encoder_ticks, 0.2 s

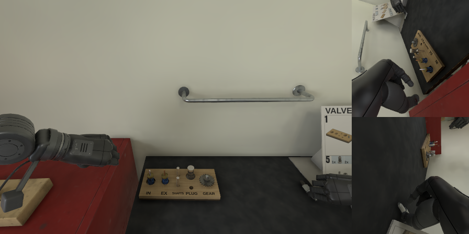R joints 55 70 -45 86 120 -58 -113, 555 -371 31, 63 10 -77, -12 99 3, 10, tips 15 29 125, 16 64 126, 7 44 74, -10 40 66, -22 39 59. L joints 93 79 -68 125 93 -55 -43, 470 262 167, 56 12 -82, -21 98 0, 9, tips 15 -30 124, 15 -64 126, 7 -44 74, -10 -40 66, -21 -39 60. Torso joints 190. Base. Head 9 20. Camera 164 13 500, 87 14 -48, 15 -99 -2
2673,2843,1533,3021,3418,1384,762,10,15,29,125,16,64,126,7,44,74,-10,40,66,-22,39,59,3102,2950,1275,3467,3109,1422,1561,9,15,-30,124,15,-64,126,7,-44,74,-10,-40,66,-21,-39,60,190,0,0,2048,2145,2277

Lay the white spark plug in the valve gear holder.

2673,2838,1532,3017,3415,1385,761,10,15,30,125,16,64,126,7,44,74,-10,40,66,-21,39,60,3102,2950,1275,3467,3109,1422,1561,9,15,-30,124,15,-65,125,7,-43,74,-10,-40,66,-21,-39,60,190,0,0,2048,2145,2277
